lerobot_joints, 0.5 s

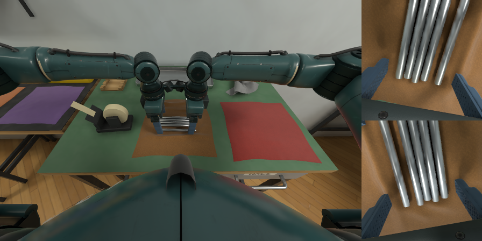R joints 92 24 -95 102 92 -82 -13, 422 -35 851, -1 6 -100, 100 1 -1, 93. L joints 97 30 -102 106 95 -76 -16, 425 75 850, 0 -7 -100, -100 0 0, 93. Torso joints 302. Base. Head 0 50. Camera 106 0 1225, 64 0 -77, 0 -100 0
{"right_j1.pos": 91.6, "right_j2.pos": 24.0, "right_j3.pos": -95.2, "right_j4.pos": 101.9, "right_j5.pos": 91.7, "right_j6.pos": -81.8, "right_j7.pos": -12.7, "right_grip.pos": 84, "left_j1.pos": 97.2, "left_j2.pos": 30.3, "left_j3.pos": -102.1, "left_j4.pos": 105.7, "left_j5.pos": 94.7, "left_j6.pos": -76.4, "left_j7.pos": -15.9, "left_grip.pos": 84, "t1.pos": 301.9, "forward.pos": 0.0, "left.pos": 0.0, "turn_left.pos": 0.0, "pan.pos": 0.0, "tilt.pos": 50.0}

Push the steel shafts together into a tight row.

{"right_j1.pos": 90.2, "right_j2.pos": 24.5, "right_j3.pos": -96.1, "right_j4.pos": 104.4, "right_j5.pos": 89.8, "right_j6.pos": -80.6, "right_j7.pos": -10.6, "right_grip.pos": 84, "left_j1.pos": 95.8, "left_j2.pos": 30.8, "left_j3.pos": -103.1, "left_j4.pos": 108.3, "left_j5.pos": 92.2, "left_j6.pos": -75.0, "left_j7.pos": -13.6, "left_grip.pos": 84, "t1.pos": 302.0, "forward.pos": 0.1, "left.pos": 0.3, "turn_left.pos": 0.0, "pan.pos": 0.2, "tilt.pos": 49.9}
